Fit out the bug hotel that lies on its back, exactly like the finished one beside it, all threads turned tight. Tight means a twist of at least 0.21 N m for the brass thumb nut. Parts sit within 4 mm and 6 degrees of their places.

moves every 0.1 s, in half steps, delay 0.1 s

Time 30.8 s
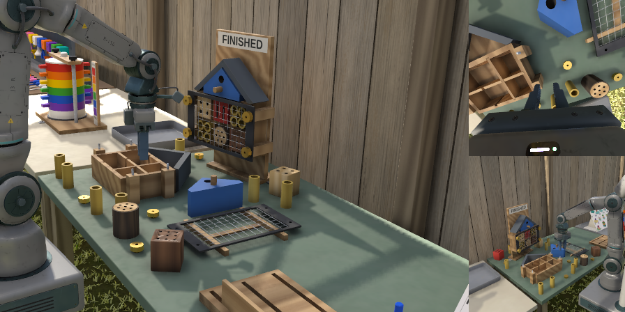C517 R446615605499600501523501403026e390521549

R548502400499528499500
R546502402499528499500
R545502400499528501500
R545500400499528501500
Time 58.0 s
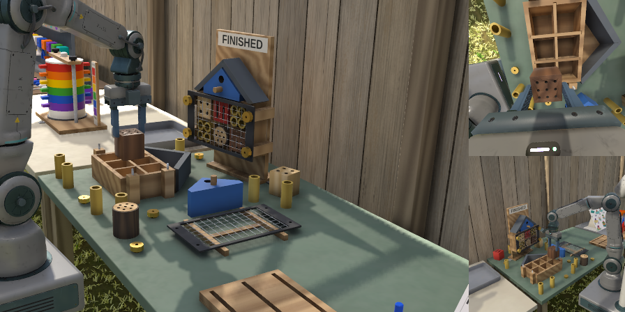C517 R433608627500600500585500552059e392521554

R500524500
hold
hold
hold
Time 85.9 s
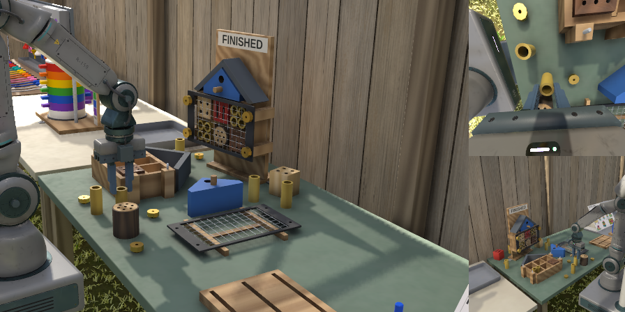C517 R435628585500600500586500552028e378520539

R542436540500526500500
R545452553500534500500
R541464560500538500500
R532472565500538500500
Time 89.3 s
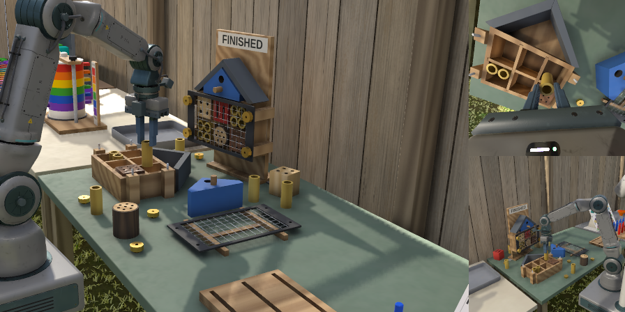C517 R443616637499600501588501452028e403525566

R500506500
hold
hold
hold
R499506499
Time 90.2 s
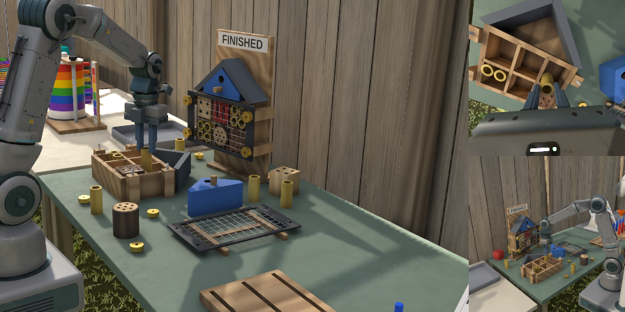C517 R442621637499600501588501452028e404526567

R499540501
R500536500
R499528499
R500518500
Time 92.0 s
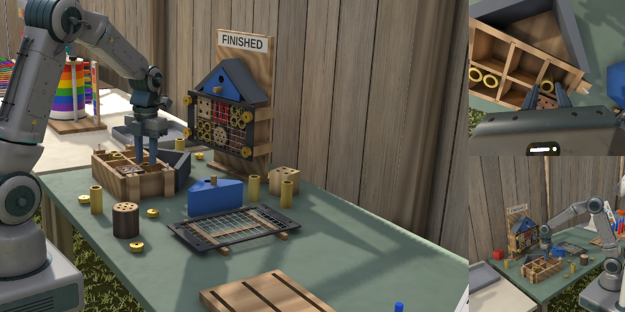C517 R442628637499600501588501452033e406527569

R471460453500492500500
R458472430499486499515
R449484414499484499500
R445492407500484500500
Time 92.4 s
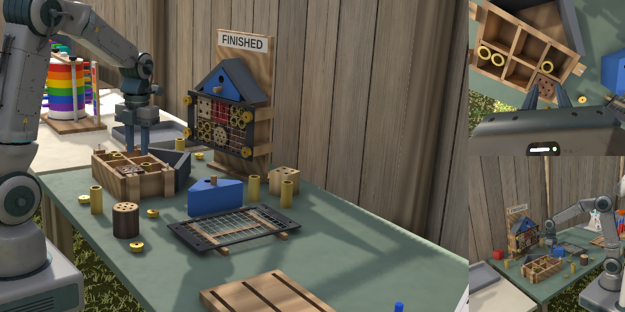C517 R436619628499600501591501458033e397523559

R444498405499482501500
R444504408497482500500
R448512412499484499500
R458520427500488500500
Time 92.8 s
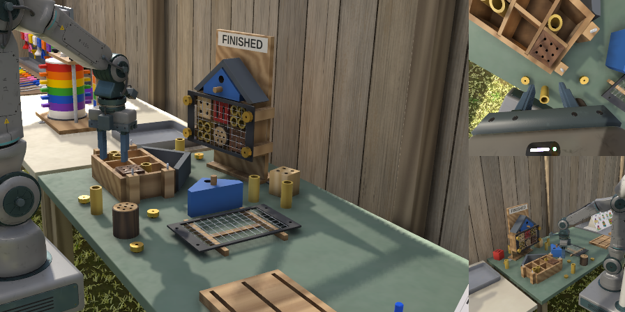C517 R424619608500600500595500470048e381520543

R469530447499490501500
R482532471
R492526485
R497516494
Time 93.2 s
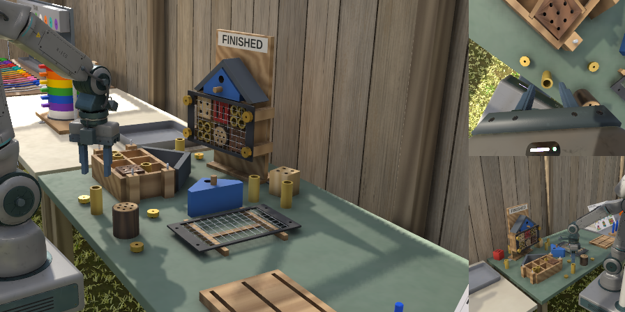C517 R417624596500600500597500477048e374521534

hold
hold
hold
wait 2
R500508500
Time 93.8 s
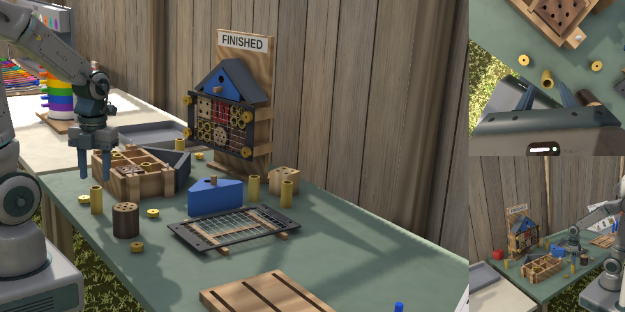C517 R417626595500600500597500477048e374521535

R501516499
R501524499
R501530499
R500524500
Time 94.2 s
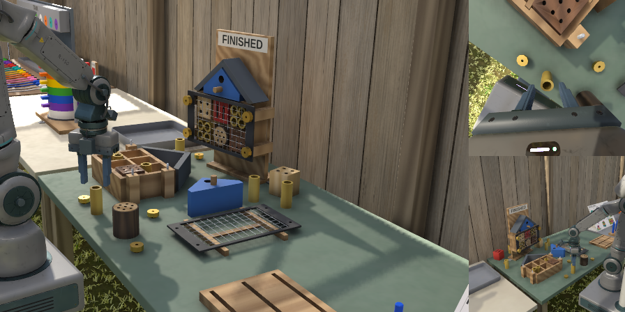C517 R417630595500600500597500476048e376521537

R500516500
hold
R500504500
hold
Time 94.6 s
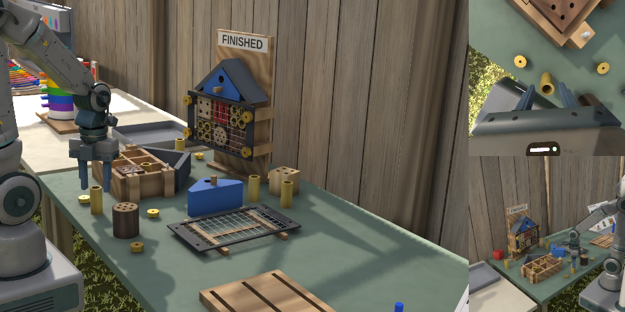C517 R417633595500600500597500476048e378521539

R500500500500500500475
hold
hold
hold
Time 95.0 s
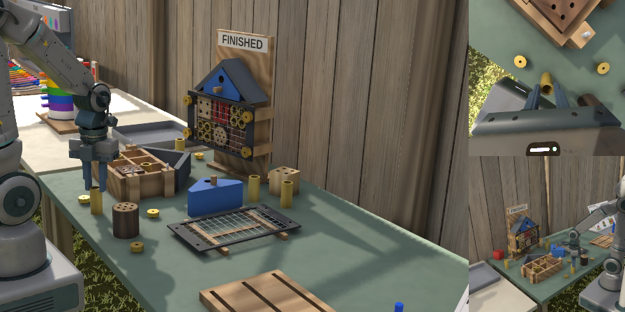C517 R417634595500600500597500476027e378521539

hold
R500500500500500500496
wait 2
R500488500
R500472500
R498450504
R498432513
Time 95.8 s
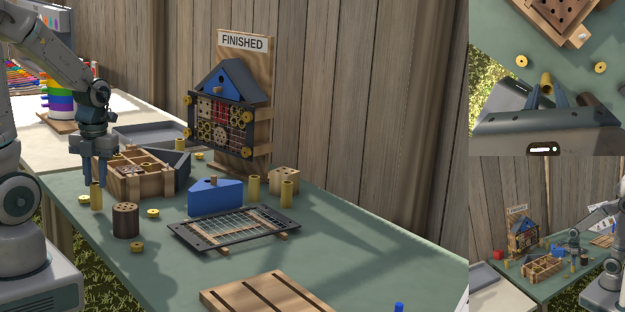C517 R417630595500600500597500476027e376521537

R498424534500504500500
R496428558500508500500
R493442582500512500500
R492454596500514500500
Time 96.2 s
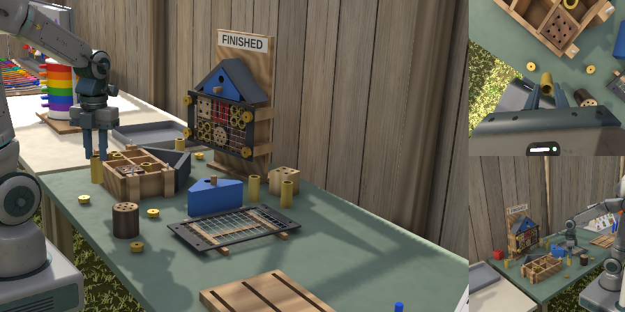C517 R416614605500600500596500473027e374521535

R493466606500514500500
R492474610501514501500
R492480610501514501500
R492486607501514499500
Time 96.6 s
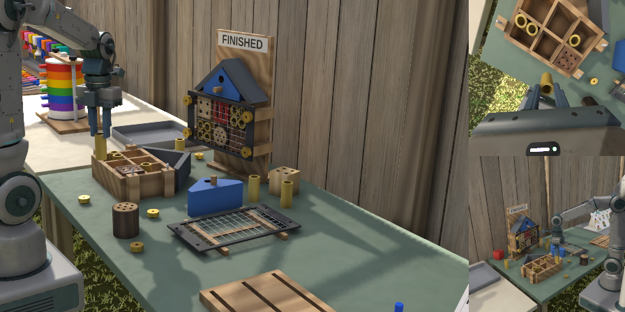C517 R415607627500600499593500462027e384520547

R492496602501514499500
R493506590501512501500
R495520566501508501500
R497530541
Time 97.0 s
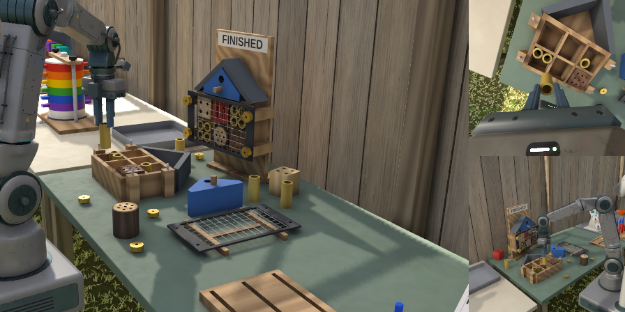C517 R413607648500600499589500454027e395524564

R498528518501502499500
R500522506
hold
R501504499
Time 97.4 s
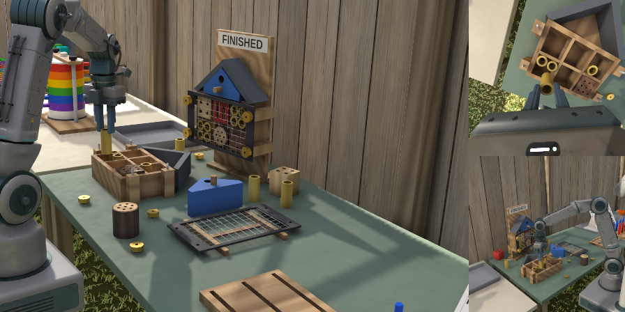C517 R413612652500600500588500453027e398526570

hold
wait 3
R499500501
R498502504
R497504506
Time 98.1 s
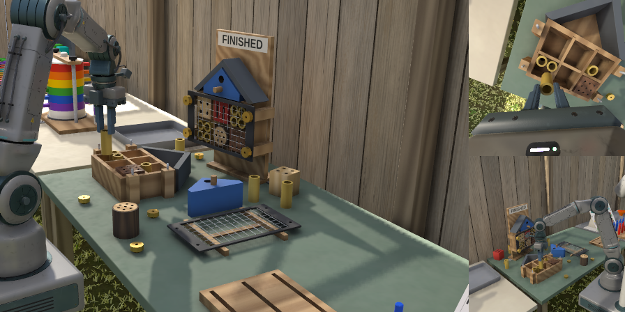C517 R413612652500600500588500453027e398526570

R498506504
R500506503
R500508500
R500510500
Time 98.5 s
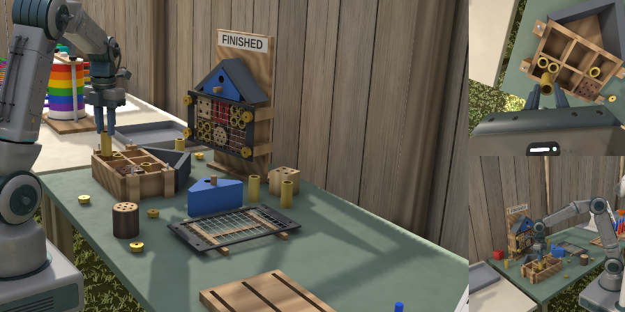C517 R412614653500600500588500453027e399526571

R500510500
R503510500
R503510500
R501510501
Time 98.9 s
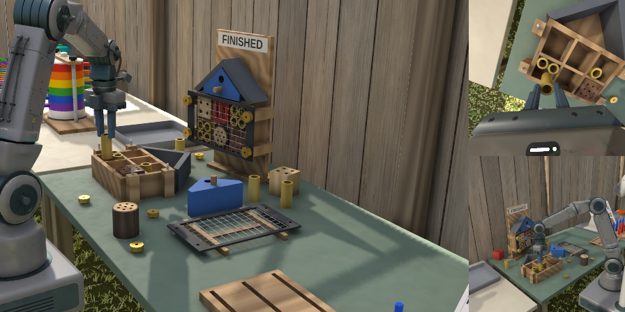C517 R413616653500600500588500453027e399526572

R500508500
hold
hold
hold
R501504499
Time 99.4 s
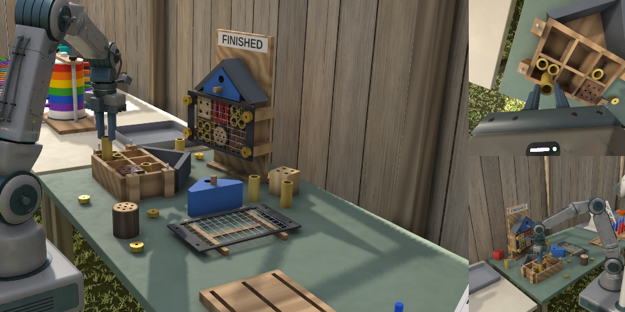C517 R413617653500600500588500453027e400527572

R502512496
R502526496
R502536496
R500540497
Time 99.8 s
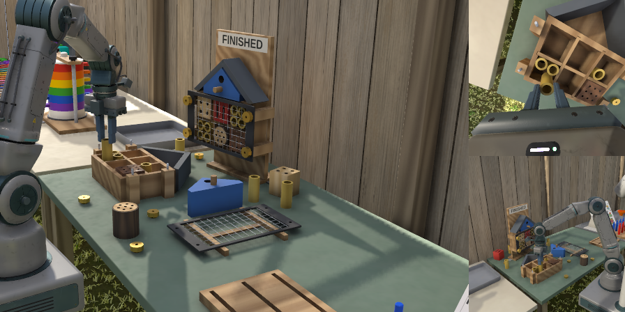C517 R413620652500600500588500453027e400527573

R500540497
R501536499
R500528500
R500518500
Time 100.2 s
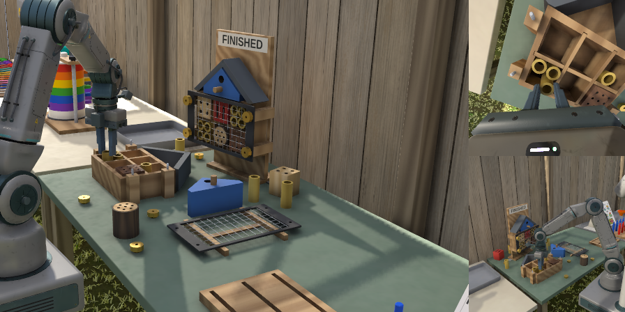C517 R413629652500600500588500453027e402528575

R499512499
hold
hold
R500500500
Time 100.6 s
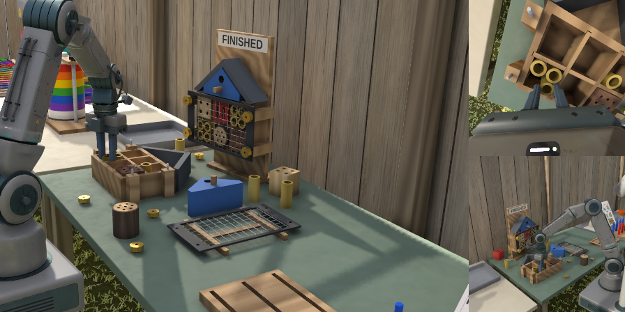C517 R413631652500600500588500453027e402529576

hold
R500500500500500500510
R500500500500500500507
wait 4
R500498500
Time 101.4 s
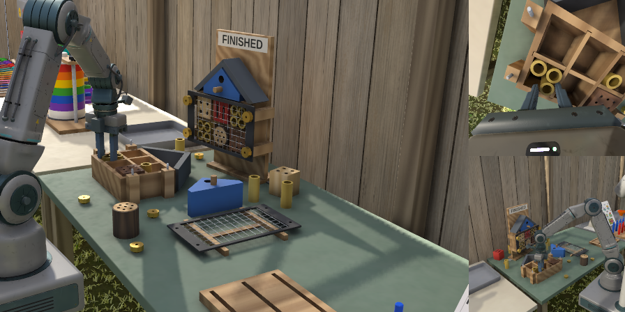C517 R413631652500600500588500453034e402529576

R500488500
R500476500
R500458500
R501446499
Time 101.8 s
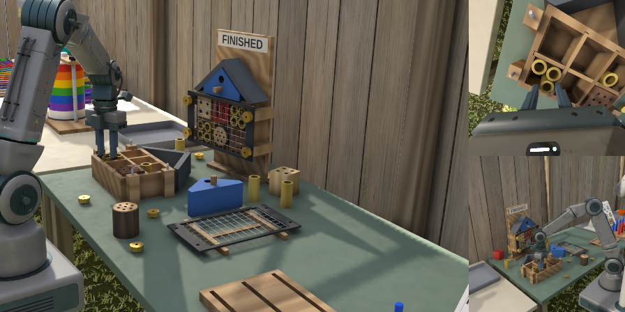C517 R413628652500600500588500453034e402528575

R512446489
R525458477500498500500
R549468464500496500500
R568478452500496500514
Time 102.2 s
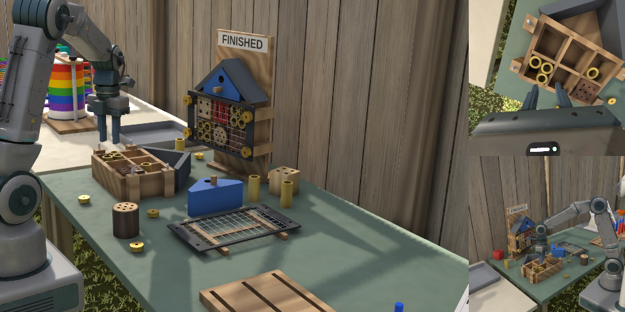C517 R417618649500600500589500454034e399526570

R583486446500496500500
R591492445500494500500
R595498447500494500500
R597498453500494500500
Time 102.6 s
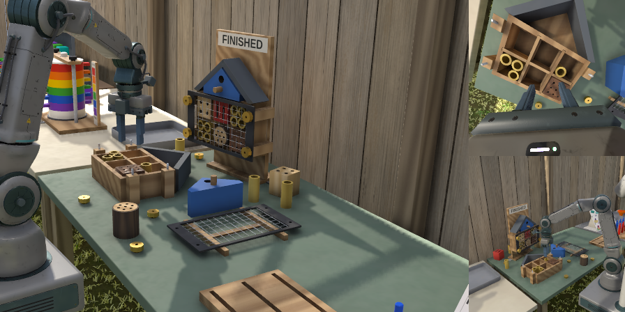C517 R435615637500600500590500457048e400524563

R598500457499494499500
R598502457499494499500
R598502460500494500500
R601502463500494500500
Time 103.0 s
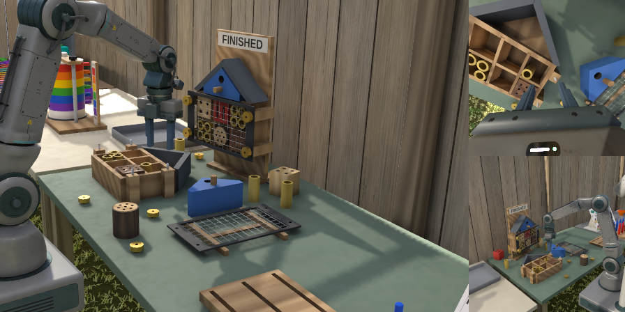C517 R456615628500600500592500461048e405525562

R602504467499494499500
R604506468499494499500
R602506470500494500500
R603506471500494500500
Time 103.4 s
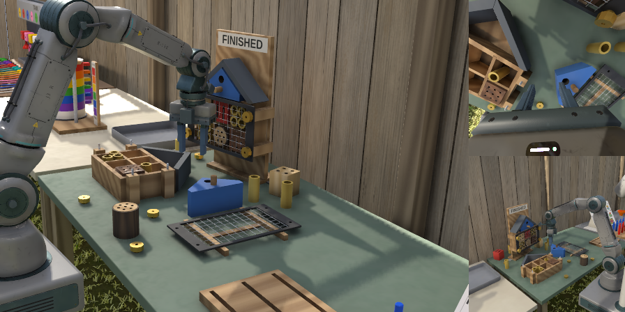C517 R477616621500600500594500466048e416529563

R603506474499494499500
R603508477499494499500
R604510481501494499500
R606510483501494499500
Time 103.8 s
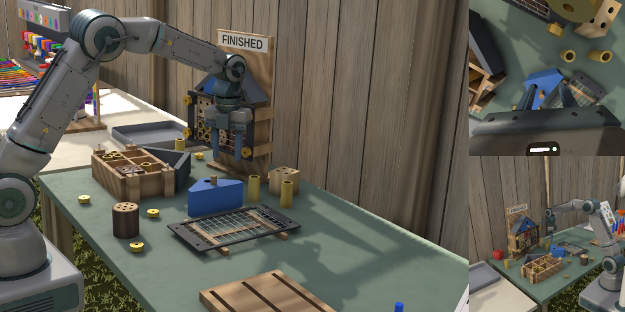C517 R500617616500600500595500470048e429536566

R607510487499494499500
R605514491499494499500
R598518495
R586518500500496500500
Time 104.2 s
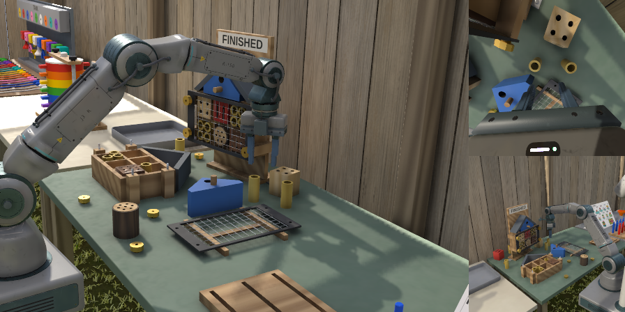C517 R523620613500600500597500474048e445548569

R569520505
R551524505501496499500
R528520504
R513516502
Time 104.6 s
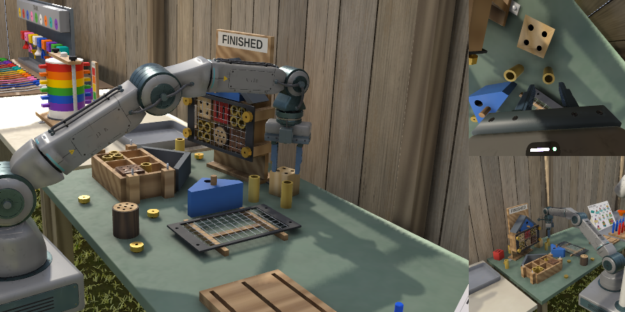C517 R536625613499600500597501477048e458564573

R504510502
hold
hold
hold
hold
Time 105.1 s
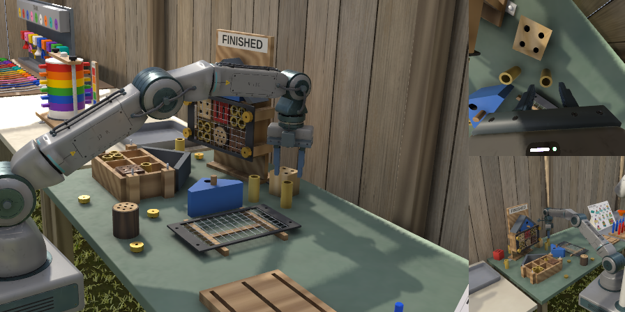C517 R537626614500600500597500477048e459567573

R498506504
R498514507
R500524506
R500528503
R500524503
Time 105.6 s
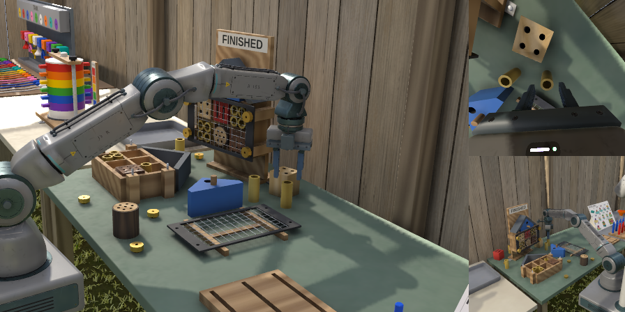C517 R537629615500600500597500477048e459567574

R500516500
R500508500
hold
R500500500
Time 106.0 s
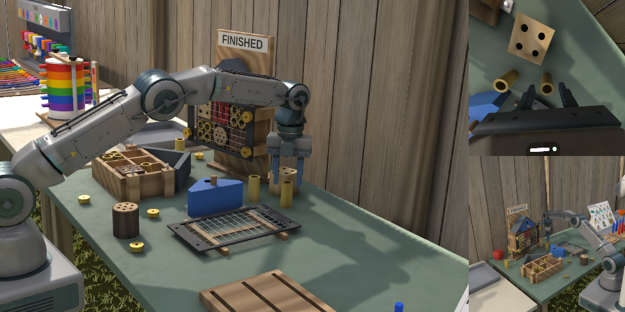C517 R537633615500600500597500477048e459568574

R500500500499500499476
hold
hold
hold
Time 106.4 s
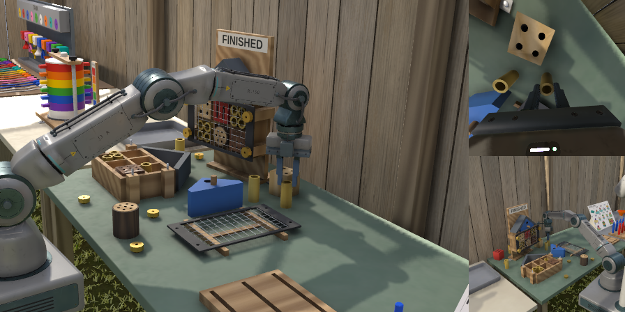C517 R537633615501600500597499477027e459567574

hold
R500500500500500500496
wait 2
R500488500
R499474499
R492452497
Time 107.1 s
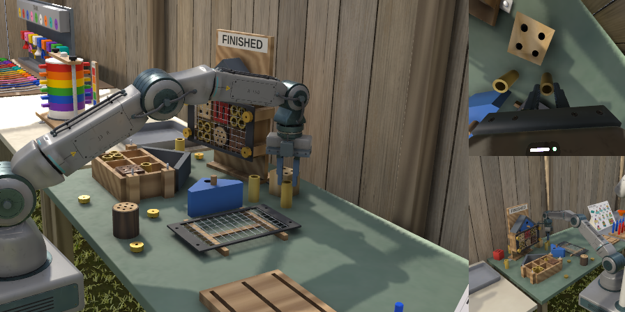C517 R537633615500600500597499477027e459567574

R482436495500502500500
R458432492501504501500
R431438489501506501500
R411448491500508500500
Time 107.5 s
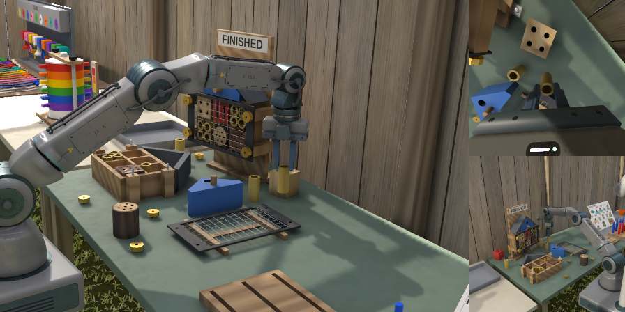C517 R532621614500600500597500475027e455560572

R400458499500508500500
R395468506499508501500
R393474510499508501500
R393478519501508501500
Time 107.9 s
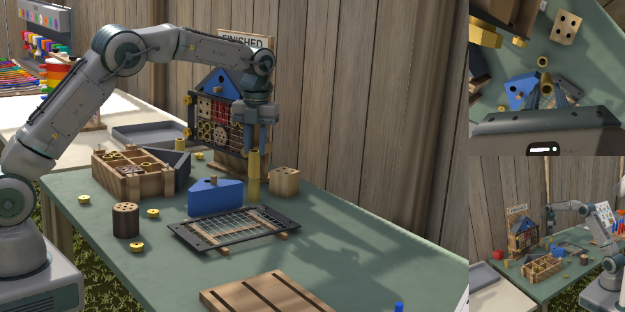C517 R512611613501600500595499470027e438541567

R393482524501508501500
R394484529499510501500
R398486533499510501500
R399488540501508501500
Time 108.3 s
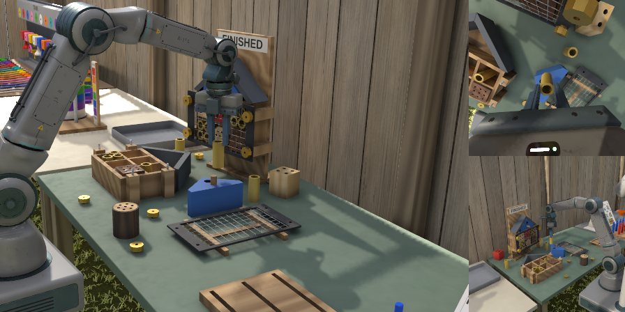C517 R489608618501600500593499463027e421531564

R400490545501508501500
R401492549500508500500
R405496553499508501500
R415504558501508501500
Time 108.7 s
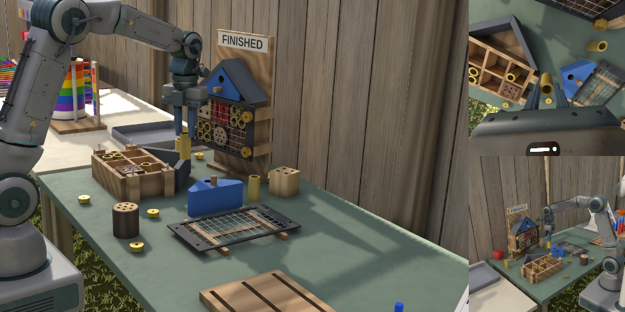C517 R467605628501600500591499458027e410527563

R426512559501508501500
R445520547500506500500
R466528534500504500500
R485528519
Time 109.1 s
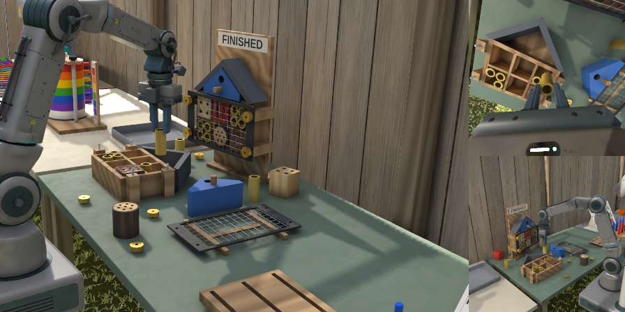C517 R451608639500600500588499453027e407527567

R494520508
R499510501
hold
R501500499
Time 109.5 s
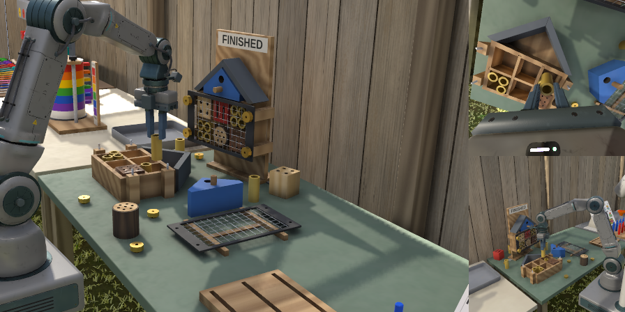C517 R449612642500600500588500452027e407527569

hold
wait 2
R501502499
R503502497
R503504494
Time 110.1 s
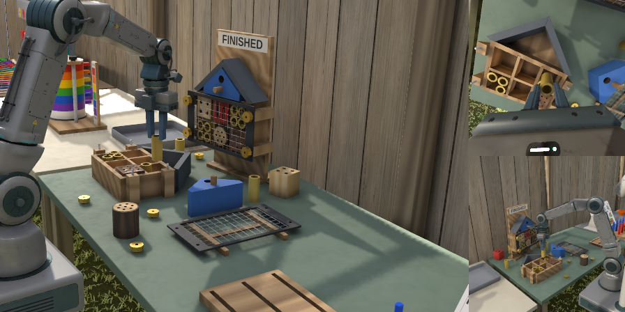C517 R449613641500600500588500452027e408527569

R502506496
R501510499499500501500
R501512499
R500510500
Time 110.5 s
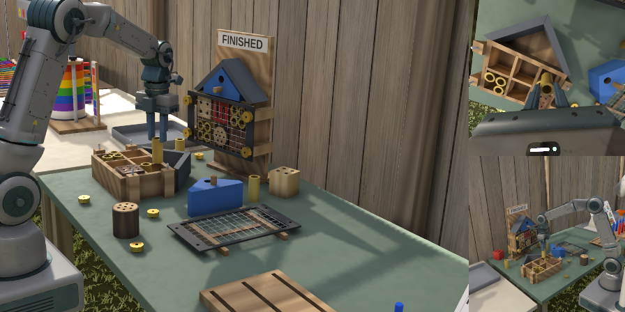C517 R450614641500600499588500452027e408528569

R499508499
R500508500
R500510500
R500508500
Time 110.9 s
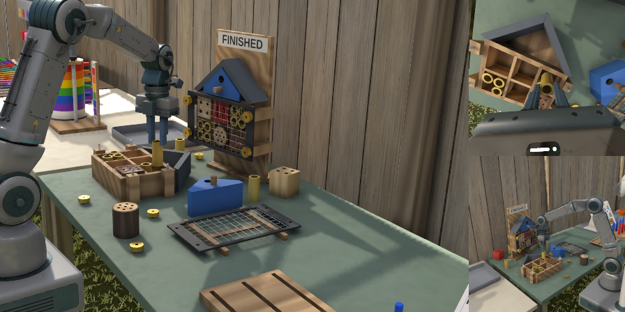C517 R450616641500600499588500452027e409528569

hold
hold
hold
R499506501
R497514503
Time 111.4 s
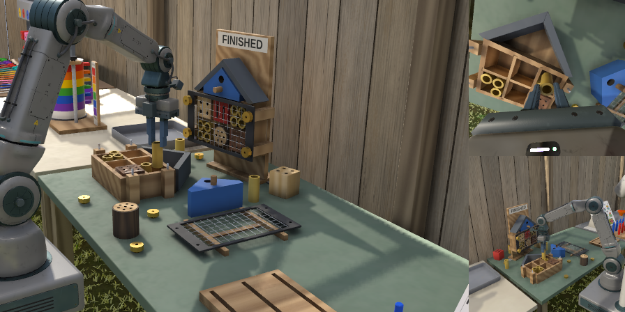C517 R450617641500600499588500452027e409528570

R498526504
R498534504
R500540503
R500542503
